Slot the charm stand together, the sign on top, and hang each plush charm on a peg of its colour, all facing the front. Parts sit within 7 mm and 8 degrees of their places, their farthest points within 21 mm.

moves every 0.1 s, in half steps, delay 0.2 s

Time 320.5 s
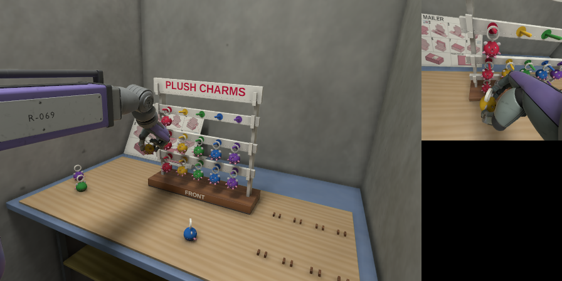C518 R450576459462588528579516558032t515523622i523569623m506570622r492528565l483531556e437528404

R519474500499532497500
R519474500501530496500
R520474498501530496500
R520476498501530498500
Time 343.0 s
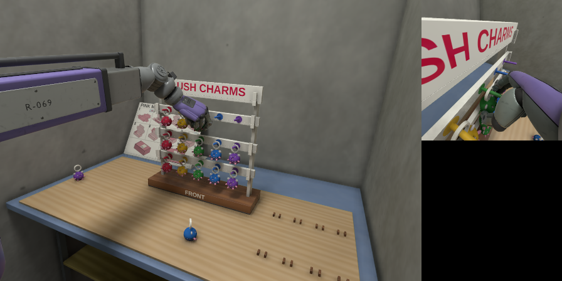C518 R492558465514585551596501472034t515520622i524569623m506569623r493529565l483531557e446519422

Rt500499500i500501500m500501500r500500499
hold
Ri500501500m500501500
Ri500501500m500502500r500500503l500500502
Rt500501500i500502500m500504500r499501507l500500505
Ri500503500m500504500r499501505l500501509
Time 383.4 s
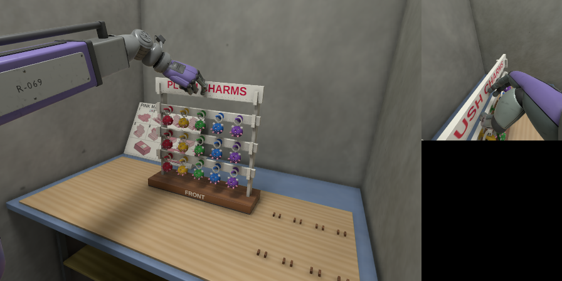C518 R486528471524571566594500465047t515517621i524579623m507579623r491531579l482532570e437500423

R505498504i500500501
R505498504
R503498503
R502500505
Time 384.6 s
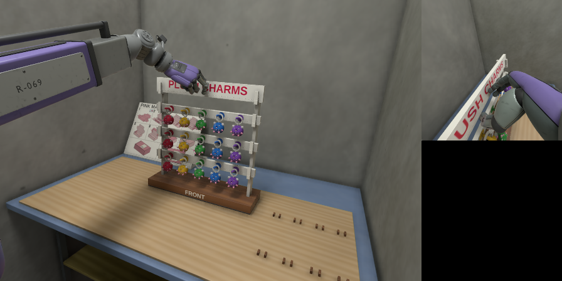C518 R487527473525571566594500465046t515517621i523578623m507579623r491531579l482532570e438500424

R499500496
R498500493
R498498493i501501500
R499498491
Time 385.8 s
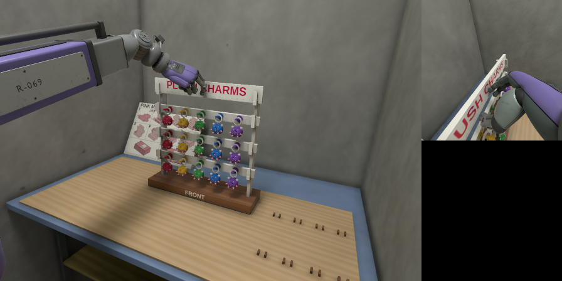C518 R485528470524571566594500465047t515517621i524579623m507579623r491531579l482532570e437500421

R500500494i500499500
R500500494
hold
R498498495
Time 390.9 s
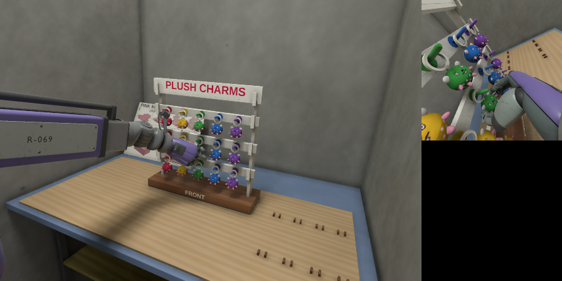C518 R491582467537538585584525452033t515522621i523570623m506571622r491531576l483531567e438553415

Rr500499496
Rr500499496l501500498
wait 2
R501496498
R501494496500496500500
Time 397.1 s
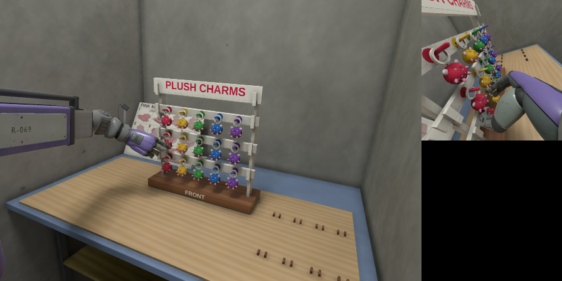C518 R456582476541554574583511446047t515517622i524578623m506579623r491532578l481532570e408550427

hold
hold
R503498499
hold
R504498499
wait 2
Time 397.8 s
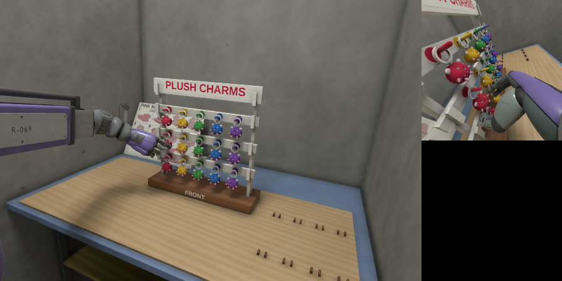C518 R456582476541554574583511446047t515517622i524578623m506579623r491532578l481532570e408550428

R501498496
hold
R503498499
R508498507502500501500
R511498517
R514498520501498503500
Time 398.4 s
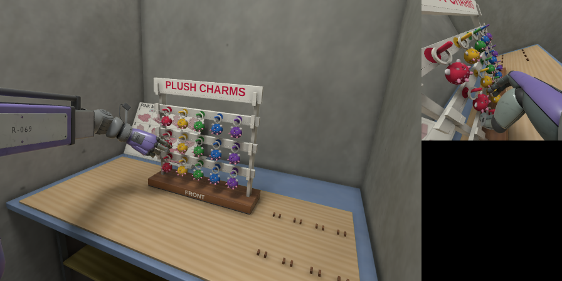C518 R457581476541554574583511446047t515517622i524578623m506579623r491532578l481532570e408550428

R514498520503498503500
R509496512
hold
R501498496
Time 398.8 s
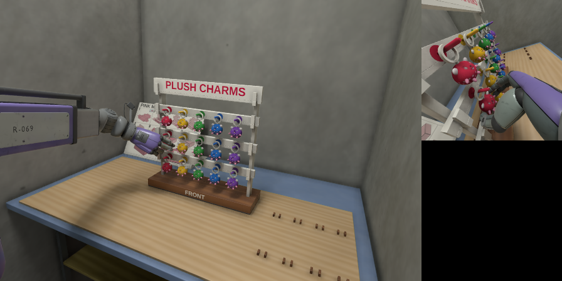C518 R459581481540553575584513447047t515517622i524578623m506579623r491532578l481532570e411549432

Rt500501500i500498500m500498500
Rt500505500i500495500m500494500
Rt500508500i500491500m500491500
Rt500510500i500494500m500495500
Rt500503500i500494500m500494500
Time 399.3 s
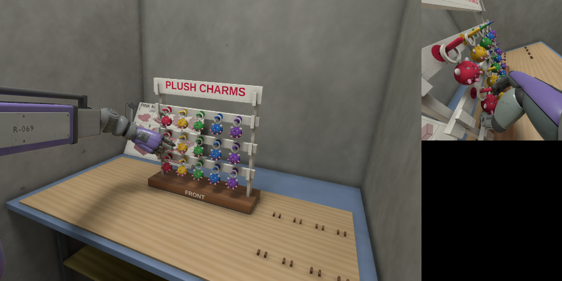C518 R460581481540553575584513447041t515519622i524575623m506575623r491532578l481532570e411549432

Rt500500499i500498499m500498499
Rt501504498i499495499m500495498r501499497l501500498
Rt501507498i499497499r501499496l502499496
Rt501508499m500497499
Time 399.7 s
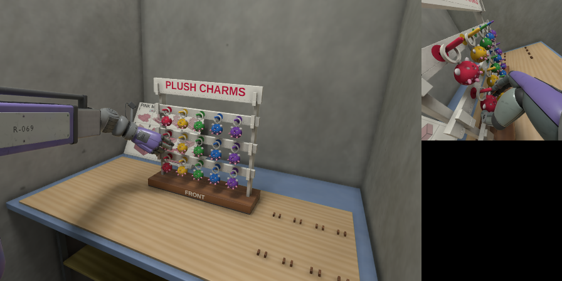C518 R460581481540553575584513447034t515521622i524570623m506571623r491532578l481532570e411549432

Rt500508499i500497500r500499496l502499496
Rr500499496l501499496
Rr500499496
Rr500499496l501500497
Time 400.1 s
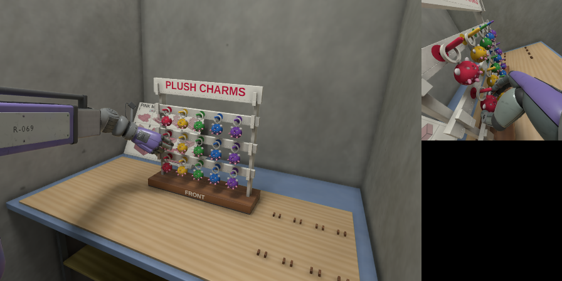C518 R460581481540553575584513447033t515522622i524570623m506570623r492530574l483531565e411549432

Rr500499496
hold
Rr500499496l500500498
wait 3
Rr499501498l501501500
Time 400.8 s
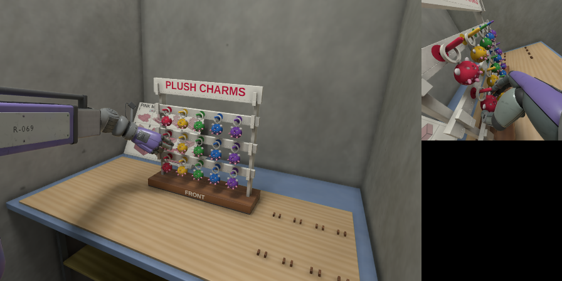C518 R460581481540553575584513447033t515522622i524570623m506571623r492528567l483530559e411549432

R499498497
hold
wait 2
R503498497500498500500
R503496497498496499500
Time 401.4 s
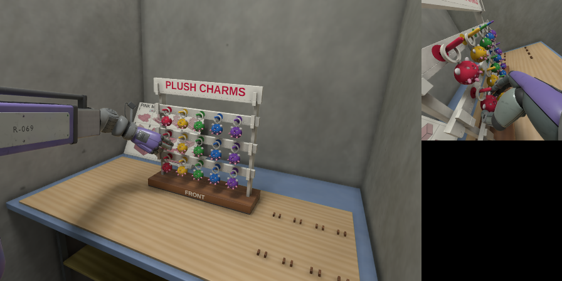C518 R459581481540553575584513447033t515522622i524570623m506571623r492529567l483531558e411549432

R501496496498494499500
R501496496498494499500
R503498497498494499500
R503498497498494499500
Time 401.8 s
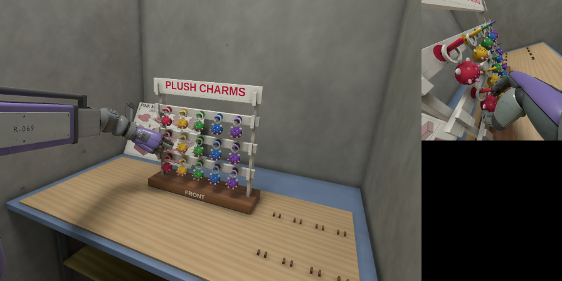C518 R459581481537554576585512449033t515522622i524570623m506571623r492529567l483531558e411549431

R503498497498494499500
R503498497498494499500
R503498497498494499500
R501498496498494499500
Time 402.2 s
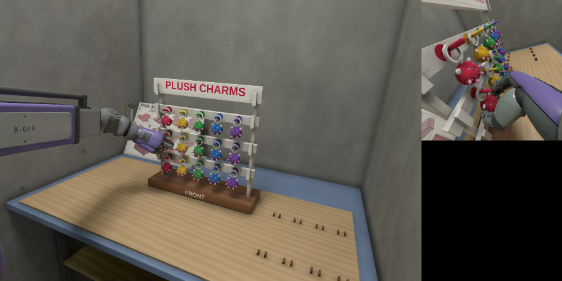C518 R460581480535555576587511453033t515522622i524570623m506571623r492529567l483531558e412549429

R501498496498494499500
R503500497499494497500
R503502497499494497500
Rt500505499m500498500r500500498
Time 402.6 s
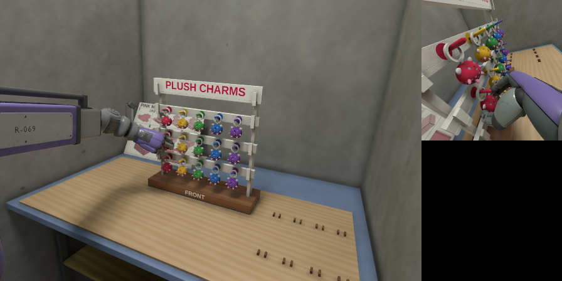C518 R460581480531556577590509457033t515522622i524570623m506571623r492529567l483531558e414549427

R501500498500498500500t500502500i500499500m500499500r500500499l500500501
Rt500499500i500501500m500501500r500500501l500500501
Rr499500500l501500500
Rt499499500i500501500m500501500r499500500l501500500
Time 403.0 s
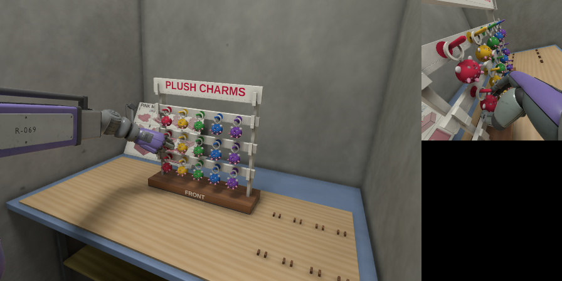C518 R460582480530556577591508459034t516522622i524570623m507571623r492529566l483531559e414549427

Rr500500499
Rt500499500i500501500m500501500
Rt500498500i500502500m500502500
Rt500499500r500500501l500500501
Rt500501500i500503500r500500504l500500502
Rt500501500m500501500r500500505l499501509
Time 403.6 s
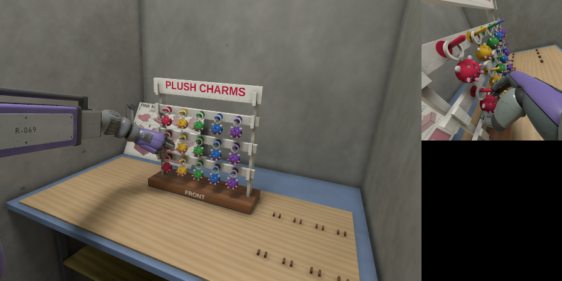C518 R460582480530556577591508459038t515520622i524573623m507573623r492529567l483531558e414549427

Rr500500505l499501506
Rr500501503
Ri499500500r500501503l500501502
Rt500499500i499501500m500501500r500501503l500501503
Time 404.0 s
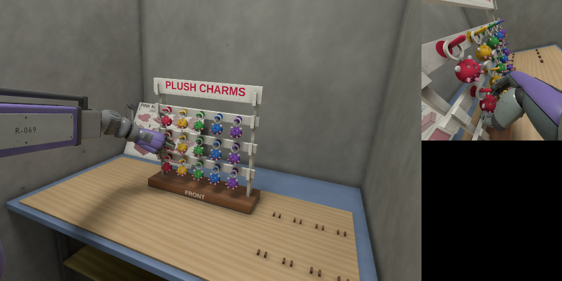C518 R460582480530556577591508459039t515521622i524575623m507574623r492530573l482532565e414549427

Rm500502500r499502504l500501505
Ri500501500r499501503
Rt500499500
hold
hold
Rt500499500i500501500m500501500
Rt500498500
Ri500501500
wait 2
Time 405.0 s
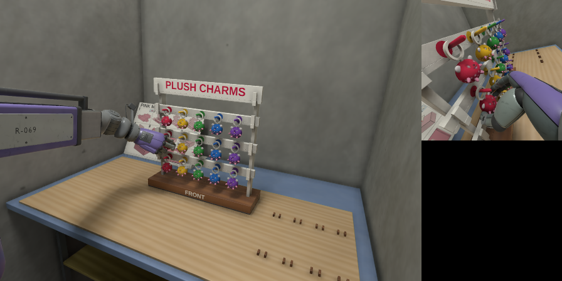C518 R460582480530556577591508459044t515518622i524577623m507577623r491531578l482533570e414549427

hold
R498498493t500497500i500503500m500503500
R494498487i500504500
R488498479
R487496470
R492480457499498502500
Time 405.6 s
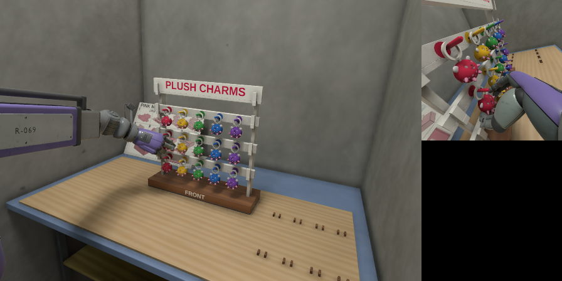C518 R458582478530556577591508459050t515515622i524580623m507580623r491531578l482533570e413549425

R500458447497498503500
R519430454494498504500
R539410469492496504500
R548402477492496504500
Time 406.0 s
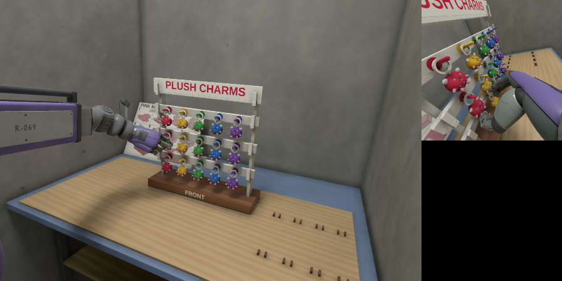C518 R458573469528558576591509460050t515515622i524581623m507580623r491531578l482533570e413541415

R550400477492496504500
R550400477491496501500
R550400479490496499500
R552400484489496496500
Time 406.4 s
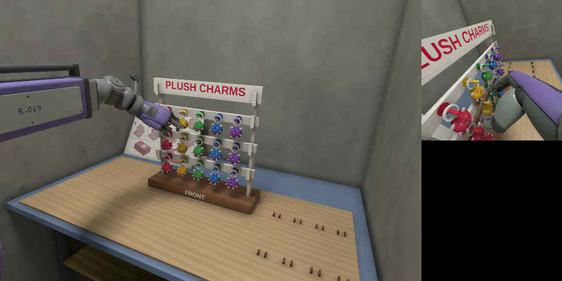C518 R467555465524563574592509462050t515515622i524581623m507580623r491531578l482533570e420527412

R553402487489496494500
R548416491489496494500
R539432497492498493500
R531460509494498494500
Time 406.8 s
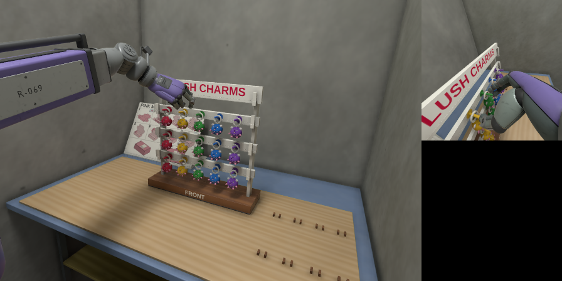C518 R478535461523569569593504465050t515515622i524581623m507580623r491531578l482533570e429509411

R521484518
R515496524
R511498523
R506498513
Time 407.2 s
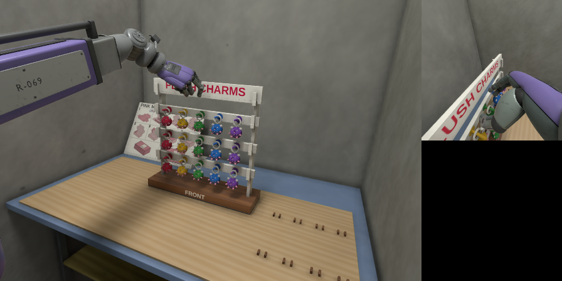C518 R484528464524571566594500466050t515515622i524581623m507580623r491531578l482533570e435501414

hold
hold
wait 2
R502498501
R503498503
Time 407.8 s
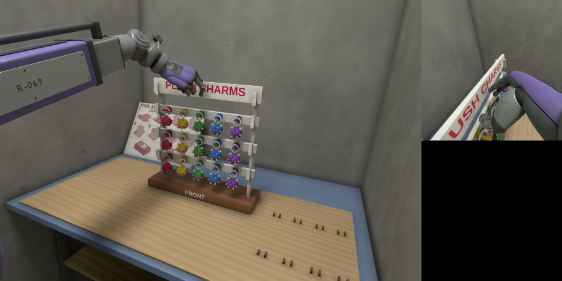C518 R485528466524571566594500466050t515515622i524581623m507580623r491531578l482533570e436501418

R503498503
R504498501
R504498501
hold
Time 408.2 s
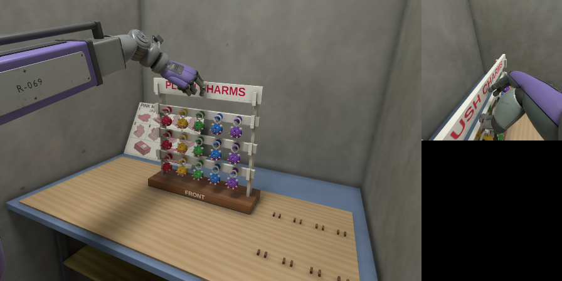C518 R485528467524571566594500466050t515515622i524581623m507580623r491531578l482533570e436501419

R502498501
R502498501
R501498503
R502498501
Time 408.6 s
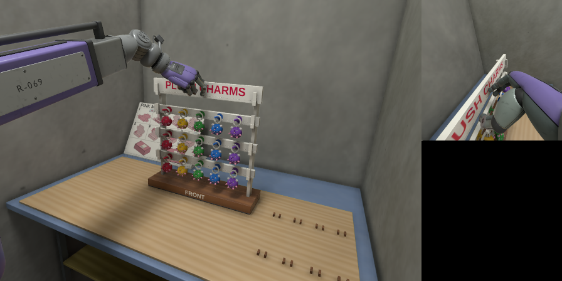C518 R485528468524571566594500466050t515515622i524581623m507580623r491531578l482533570e437501419

R503498503
R503498503
R503498503
R505498504
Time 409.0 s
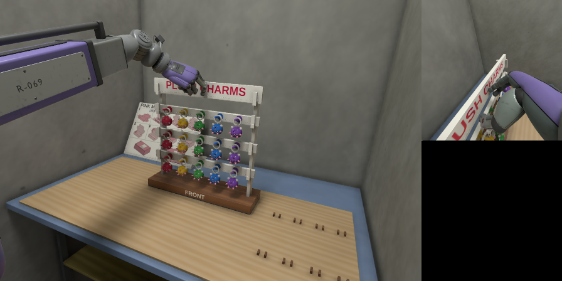C518 R486528469524571566594500466050t515515622i523581623m507580623r491531578l482533570e437501420

R504498506
R504498506
R504498506i501499499
R504498506
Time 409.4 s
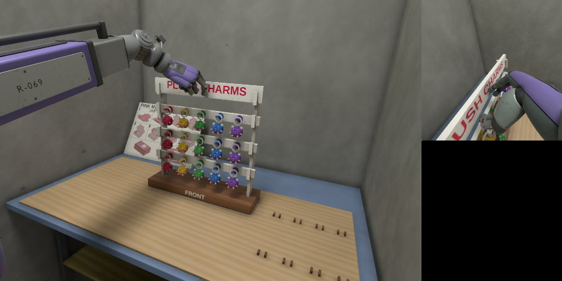C518 R486528470524571566594500466050t515515622i523581623m507580623r491531578l482533570e438500421

R503498503
R503498503
R503498503
R503498503
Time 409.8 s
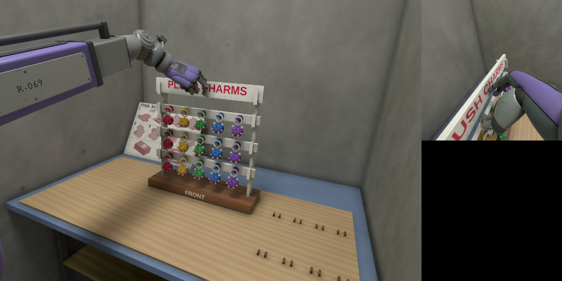C518 R487528472524571566594500466050t515515622i524580622m507580623r491531578l482533570e438500423

R503498503i500501501
hold
hold
Ri502502500
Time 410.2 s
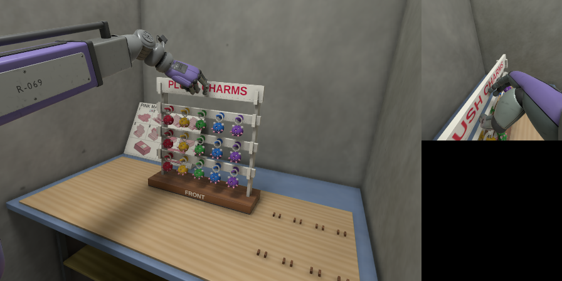C518 R487527472525571566594500465050t515515622i523579623m507580623r491531578l482533570e439500424

Ri502502500
R502502501
R501500498i502503500
R501500498
R499500496
R500500494
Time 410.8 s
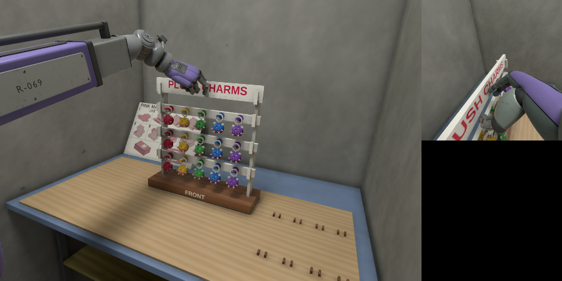C518 R487527472525571566594500465050t515515622i524580623m507580623r491531578l482533570e438500423

R500500494
R498500493
R496500492
R499498491
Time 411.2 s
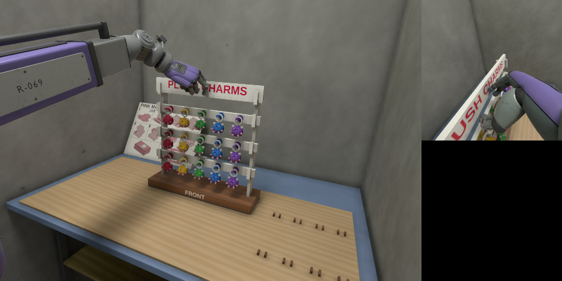C518 R487528471524571566594500466051t515515622i525582623m507580623r491531578l482533570e438500422

R498498493i499500500
R500498494i499499500
R499498496
R499498496
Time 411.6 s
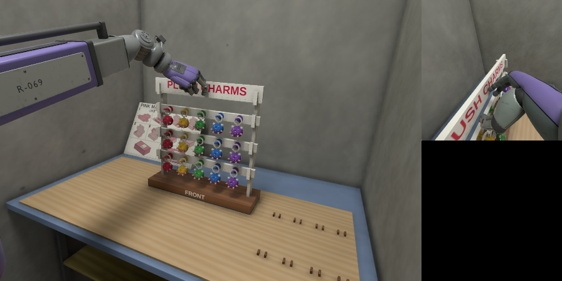C518 R486528470524571566594500466051t515515622i525582623m507580623r491531578l482533570e438500421

R499500496i500499500
R499500496
R499498496
R499498496
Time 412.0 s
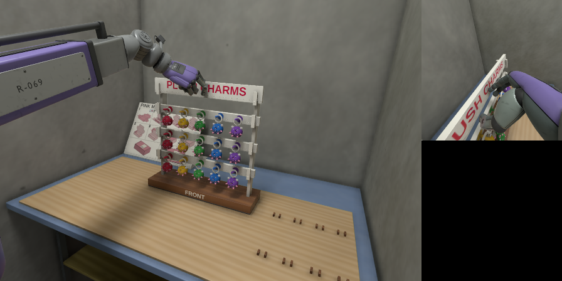C518 R486528470524571566594500466051t515515622i524581623m507580623r491531578l482533570e437501421

R499498496
R499498496
R500498494
R500500494
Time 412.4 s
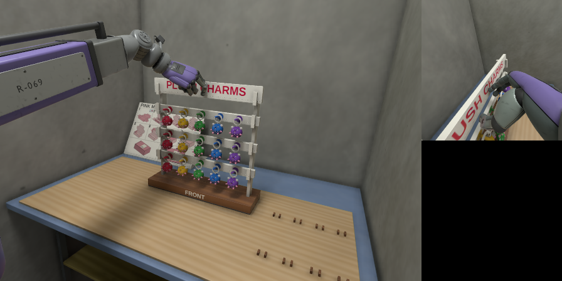C518 R486528469524571566594500466051t515515622i524581623m507580623r491531578l482533570e437501420

R498500493
R498498493
R496498488
R495498483
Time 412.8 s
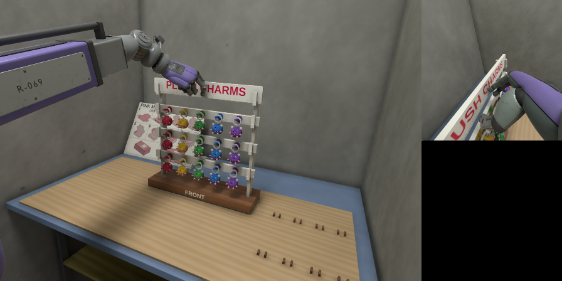C518 R485528468524571566594500466051t515515622i524581623m507580623r491531578l482533570e437501419

R494496481
R495492477
R495490471
R494490464
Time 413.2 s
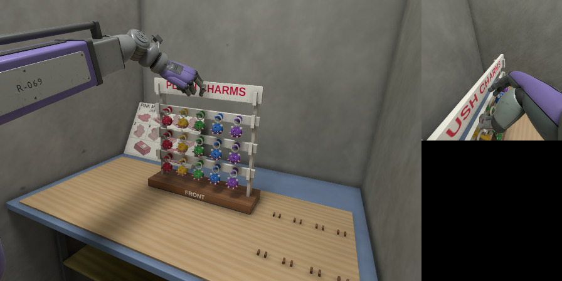C518 R484528465524571566594500466051t515515622i524581623m507580623r491531578l482533570e435500416

R492488457
R491488452
R493488455
R492488461
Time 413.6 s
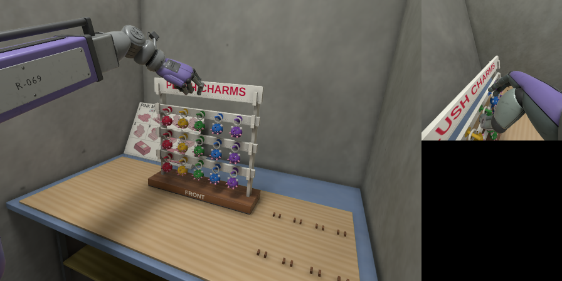C518 R483526459524571566594500466051t515515622i524581623m507580623r491531578l482533570e434499410

R495490473
R496494482
R500496489
hold
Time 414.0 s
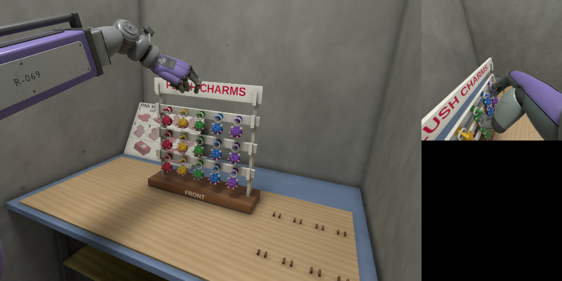C518 R481524451524571566594500466051t515515622i524581623m507580623r491531578l482533570e432498403

hold
hold
hold
hold
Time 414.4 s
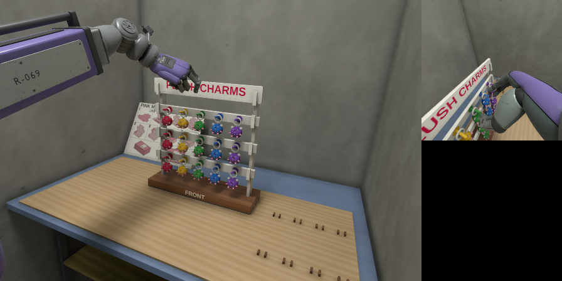C518 R481523450524571566594500466051t515515622i524581623m507580623r491531578l482533570e432498402

hold
hold
hold
hold
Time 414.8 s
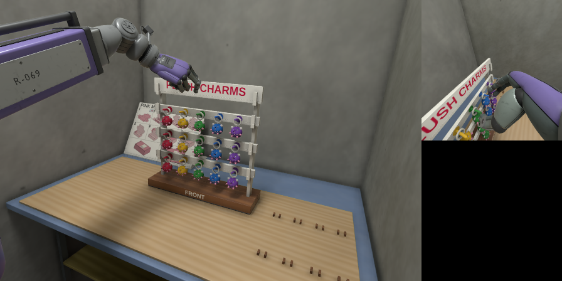C518 R481523450524571566594500466051t515515622i524581623m507580623r491531578l482533570e432498402

hold
hold
hold
hold
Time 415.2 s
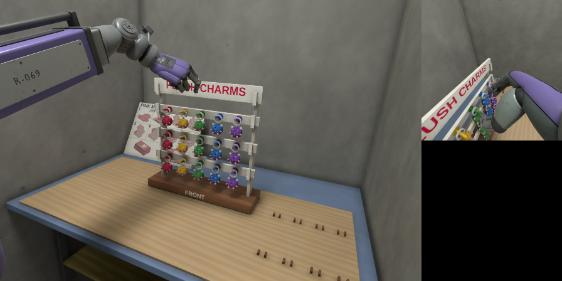C518 R481523450524571566594500466051t515515622i524581623m507580623r491531578l482533570e432498402

done
